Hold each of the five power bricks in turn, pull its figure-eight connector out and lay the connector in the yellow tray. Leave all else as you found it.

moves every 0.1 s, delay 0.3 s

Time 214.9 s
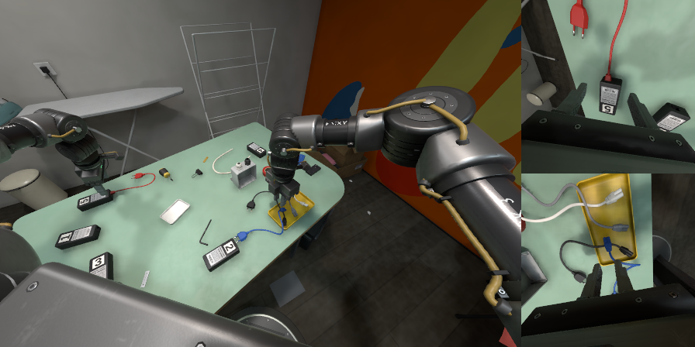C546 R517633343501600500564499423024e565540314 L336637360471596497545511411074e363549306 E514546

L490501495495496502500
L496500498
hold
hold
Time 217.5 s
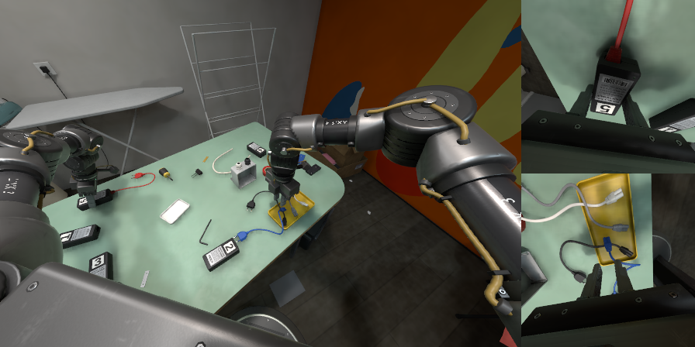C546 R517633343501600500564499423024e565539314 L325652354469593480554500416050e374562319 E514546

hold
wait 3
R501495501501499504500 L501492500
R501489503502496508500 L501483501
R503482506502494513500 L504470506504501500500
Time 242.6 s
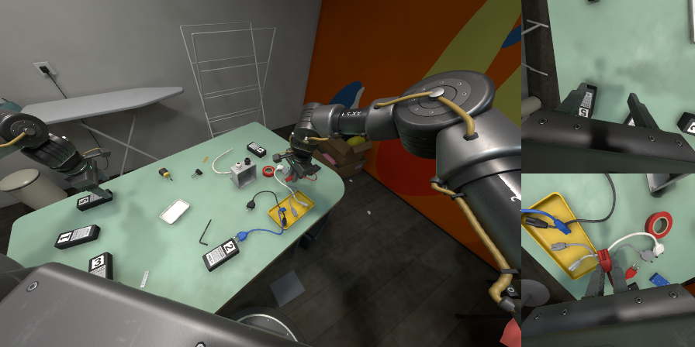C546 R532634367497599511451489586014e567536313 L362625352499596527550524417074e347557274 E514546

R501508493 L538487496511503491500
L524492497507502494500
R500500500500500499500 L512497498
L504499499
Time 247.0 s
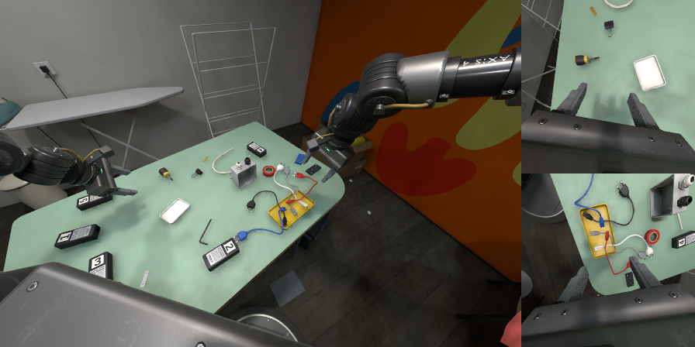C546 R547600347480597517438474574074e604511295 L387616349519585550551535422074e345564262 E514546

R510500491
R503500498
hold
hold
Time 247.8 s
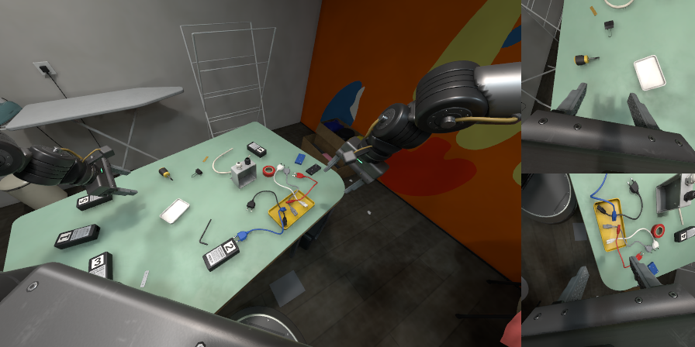C546 R557599339476595519439469573074e618512287 L387616349518585550551535422074e345564262 E514546

hold
hold
hold
hold
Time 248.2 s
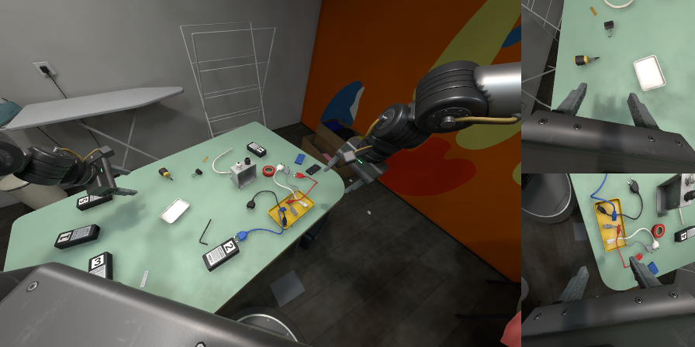C546 R557599339476595519439469573074e618512287 L387616349518585550551535422074e345564262 E514546

hold
hold
hold
hold
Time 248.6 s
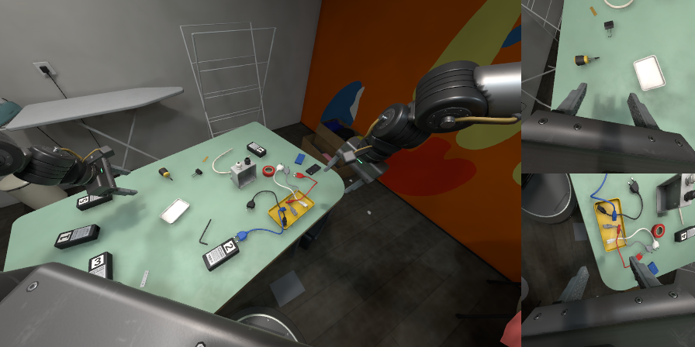C546 R557599339476595519439469573074e618512287 L387616349518585550551535422074e345564262 E514546

hold
hold
hold
hold
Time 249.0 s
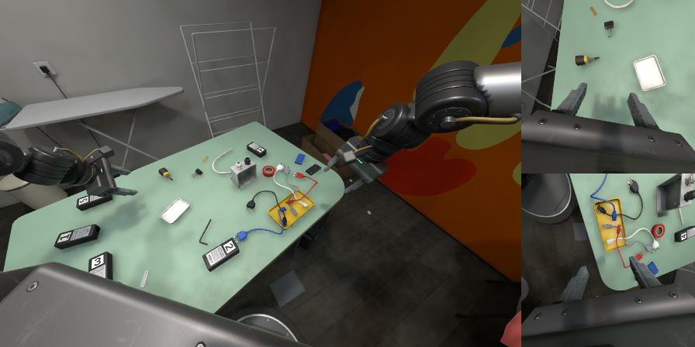C546 R557599339476595519439469573074e618512287 L387616349518585550551535422074e345564262 E514546

done
